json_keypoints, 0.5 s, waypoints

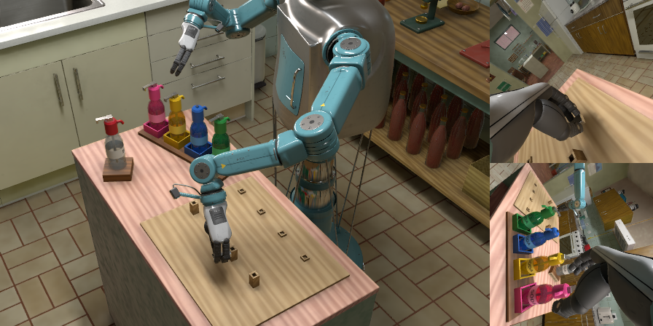R 438 -172 1110, 47 2 -88, 34 92 20, 67, tips 15 6 124, 21 88 126, 4 87 126. L 495 506 960, 0 1 -100, 10 -99 -1, 11, tips 15 -32 125, 24 -58 126, 7 -58 125. Base. Camera 734 1502 2098, -23 -74 -63, -96 30 0
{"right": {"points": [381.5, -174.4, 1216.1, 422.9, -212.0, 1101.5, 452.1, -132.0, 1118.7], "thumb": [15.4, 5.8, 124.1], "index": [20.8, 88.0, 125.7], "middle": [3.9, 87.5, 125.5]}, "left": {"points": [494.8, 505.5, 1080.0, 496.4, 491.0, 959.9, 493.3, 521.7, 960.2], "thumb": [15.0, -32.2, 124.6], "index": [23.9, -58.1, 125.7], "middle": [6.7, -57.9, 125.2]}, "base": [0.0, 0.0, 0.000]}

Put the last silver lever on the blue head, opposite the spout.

{"right": {"thumb": [15.5, 6.0, 124.1], "index": [21.2, 87.8, 125.7]}, "left": {"points": [480.1, 399.6, 1119.9, 475.3, 391.1, 999.8, 484.6, 408.8, 999.9], "thumb": [16.3, -40.8, 122.5], "index": [23.0, -53.4, 124.5], "middle": [6.3, -55.3, 124.0]}, "base": [0.0, -0.1, 0.000]}
